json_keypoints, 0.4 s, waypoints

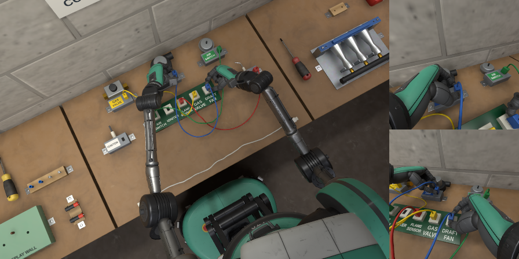R 589 -128 56, 4 59 -80, 99 -12 -4, 4, tips 15 35 124, 16 63 126, 7 44 64, -10 42 56, -22 42 52. L 698 -33 54, 3 -59 -81, -100 5 -7, 5, tips 18 -32 124, 16 -59 126, 6 -45 63, -10 -43 56, -22 -42 51. Base. Camera 279 103 1070, 18 -10 -98, -48 -88 0
{"right": {"points": [584.0, -199.4, 152.5, 577.0, -126.8, 56.5, 600.4, -129.6, 55.6], "thumb": [14.6, 34.9, 124.4], "index": [16.2, 62.6, 125.8], "middle": [6.8, 44.2, 64.0], "ring": [-10.0, 42.3, 56.5], "little": [-22.1, 41.8, 51.6]}, "left": {"points": [694.7, 37.9, 151.3, 685.4, -32.0, 53.4, 710.3, -33.3, 55.1], "thumb": [17.8, -32.0, 124.2], "index": [15.5, -59.4, 126.1], "middle": [6.0, -44.6, 63.2], "ring": [-9.9, -43.1, 56.1], "little": [-21.8, -42.1, 50.6]}, "base": [0.0, 0.0, 0.000]}

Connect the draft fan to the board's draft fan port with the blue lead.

{"right": {"points": [585.3, -198.4, 153.4, 571.5, -126.5, 56.7, 606.5, -130.3, 55.3], "thumb": [15.6, 25.5, 124.2], "index": [15.2, 67.8, 125.6], "middle": [6.3, 43.3, 71.9], "ring": [-10.0, 40.3, 65.5], "little": [-22.2, 40.5, 56.4]}, "left": {"points": [695.1, 35.2, 152.6, 683.0, -32.4, 53.1, 712.6, -34.0, 55.0], "thumb": [18.1, -28.4, 123.3], "index": [15.6, -62.4, 125.4], "middle": [5.9, -44.6, 63.1], "ring": [-10.5, -42.6, 56.7], "little": [-21.4, -42.2, 50.5]}, "base": [0.1, 0.0, 0.000]}
